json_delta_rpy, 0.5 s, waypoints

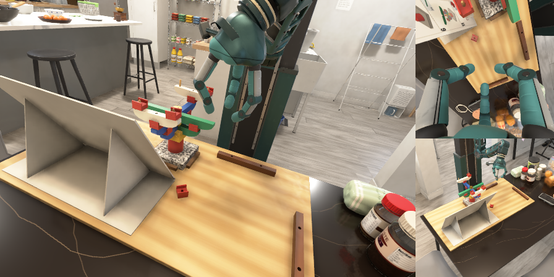R 327 -25 283, -4 -5 -100, -52 85 -2, 44, tips 0 -31 152, 26 15 152, -26 15 152. Base. Camera 698 51 444, -81 -23 -54, -34 93 12

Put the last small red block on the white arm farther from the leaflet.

{"arm": {"position": {"x": 15.5, "y": -15.2, "z": -72.4}, "rotation": {"roll": -3.6, "pitch": -1.5, "yaw": -29.0}, "thumb": {"thumb_x": 0.0, "thumb_y": -0.1, "thumb_z": 0.0}, "index": {"index_x": 0.5, "index_y": 0.5, "index_z": -0.1}, "middle": {"middle_x": -0.4, "middle_y": -0.1, "middle_z": 0.1}}}
